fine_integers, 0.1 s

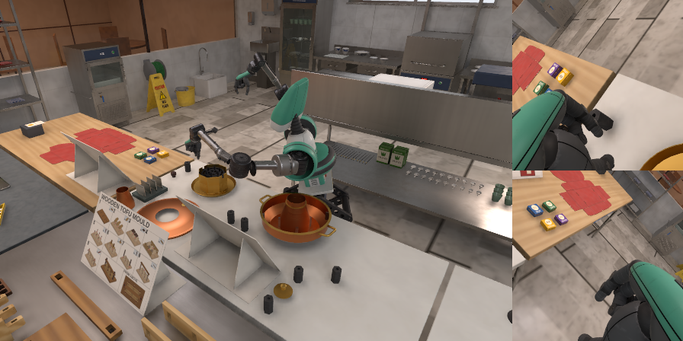R 449 -260 417, 1 0 -100, 97 -25 1, 28, tips 15 17 124, 15 77 125, 7 43 74, -10 40 66, -21 39 60. L 653 66 143, 0 0 -100, -58 82 0, 13, tips 15 -27 124, 15 -67 125, 6 -43 74, -10 -40 66, -22 -39 59. Base. Camera 72 1696 981, 13 -87 -48, -99 -15 0
44942,-26005,41735,24823,19140,74,2816,1507,1678,12408,1478,7668,12502,651,4320,7383,-985,4033,6562,-2121,3893,5956,65274,6618,14264,-9493,29912,-56,1284,1532,-2722,12428,1532,-6664,12541,580,-4348,7418,-985,-4022,6584,-2167,-3916,5912,0,0,0

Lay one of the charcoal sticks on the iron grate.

44935,-25976,41739,24822,19141,74,2883,1515,1704,12405,1478,7622,12499,651,4318,7391,-990,4039,6539,-2092,3904,5875,66961,5270,14001,-12042,28940,0,1272,1536,-2661,12437,1524,-6651,12509,567,-4363,7444,-987,-4029,6587,-2148,-3909,5913,-7,4,0
